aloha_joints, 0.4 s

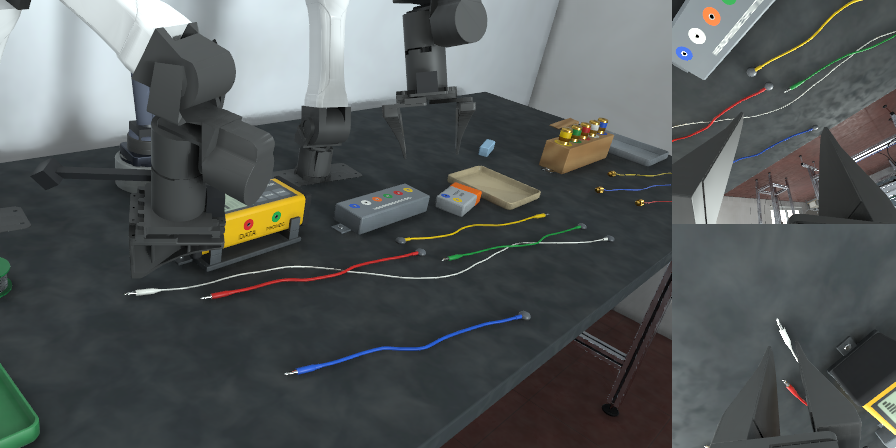R joints 31 23 94 71 78 -37, 313 -138 52, -21 10 -97, -90 37 24, 22. L joints 5 -15 112 63 93 -41, 320 314 151, 35 2 -94, 66 70 27, 75. Camera 915 -373 448, -67 59 -45, 59 79 15
[0.095, -0.255, 1.949, 1.091, 1.628, -0.708, 1.00, 0.542, 0.397, 1.642, 1.234, 1.370, -0.647, 0.30]

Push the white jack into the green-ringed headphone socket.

[0.095, -0.255, 1.949, 1.091, 1.628, -0.708, 1.00, 0.542, 0.407, 1.642, 1.228, 1.370, -0.650, 0.30]
